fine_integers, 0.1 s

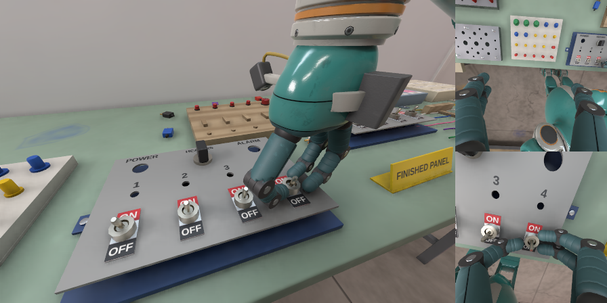R 301 -141 37, 2 -2 -100, 28 -96 2, 19, tips 0 -19 130, 12 17 131, -12 16 131. L 306 315 391, 0 0 -100, 0 -100 0, 126, tips 0 75 145, 12 -74 147, -12 -74 147. Base. Head -18 33. Camera 193 -27 182, 80 -26 -55, -30 -95 0
30137,-14102,3705,30897,4349,271,1919,0,-1946,12975,1152,1737,13082,-1151,1628,13110,30605,31495,39090,-31402,17,-61,12610,0,7514,14544,1152,-7407,14654,-1152,-7407,14654,0,0,0,-3093,5767

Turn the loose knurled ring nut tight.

30232,-14125,3804,30835,5166,248,1998,0,-1958,12985,1152,1767,13076,-1152,1750,13104,30611,31494,39097,-31402,17,-59,12610,0,7514,14544,1152,-7407,14654,-1151,-7407,14654,3,2,1,-3093,5745
